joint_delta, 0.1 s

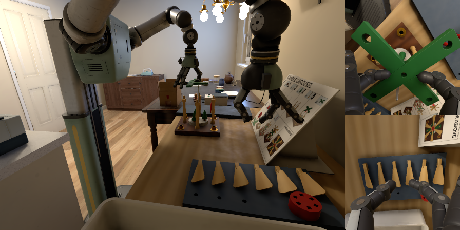R joints 119 49 -131 77 -70 29 128, 595 -411 203, 3 15 -99, 98 -20 0, 21, tips 0 -20 145, 23 100 132, 0 19 147, -23 99 132. L joints 119 22 -111 114 -71 21 34, 455 72 228, -1 1 -100, 84 55 0, 43, tips 0 34 130, 23 -87 141, 0 -27 130, -23 -79 145. Torso joints 745. Base. Camera 389 -868 371, -4 95 -32, 100 3 -5

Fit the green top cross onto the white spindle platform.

R498501500501502499501499t500500500i500503497m500500500r500504496 L532430491423520553502485t500494498i500498499m500507498r500500500 T501 B500500500
